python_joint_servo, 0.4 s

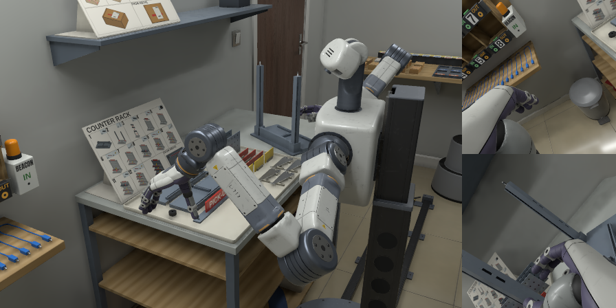R joints 37 125 -99 112 59 70 114, 299 -502 172, 56 82 4, 83 -56 -2, 34, tips 15 22 124, 23 72 125, 7 71 125, -10 40 66, -22 39 60. L joints -35 74 79 111 88 -97 5, 363 533 247, 0 0 -100, -100 0 0, 96, tips 15 12 123, 21 -106 124, 4 -106 125, -13 -107 122, -28 -104 102. Torso joints 583. Base. Camera -133 1318 791, 37 -84 -40, -92 -39 -2
right.servo_j([0.639, 2.184, -1.731, 1.960, 1.031, 1.216, 1.995])
right.gripper.move(0.034)
right.move_thumb(0.015, 0.022, 0.124)
right.move_index(0.023, 0.072, 0.125)
right.move_middle(0.007, 0.071, 0.125)
right.move_ring(-0.010, 0.040, 0.066)
right.move_little(-0.022, 0.039, 0.060)
left.servo_j([-0.619, 1.285, 1.380, 1.942, 1.529, -1.698, 0.091])
left.gripper.move(0.096)
left.move_thumb(0.015, 0.012, 0.123)
left.move_index(0.021, -0.106, 0.124)
left.move_middle(0.004, -0.106, 0.125)
left.move_ring(-0.013, -0.107, 0.122)
left.move_little(-0.028, -0.104, 0.102)
torso.move(0.583)
base.move(0.000, 0.000, 0.000)

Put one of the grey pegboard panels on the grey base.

right.servo_j([0.642, 2.185, -1.736, 1.956, 1.027, 1.221, 2.000])
right.move_index(0.024, 0.072, 0.125)
right.move_little(-0.021, 0.038, 0.059)
left.servo_j([-0.617, 1.286, 1.380, 1.941, 1.529, -1.700, 0.091])
torso.move(0.586)
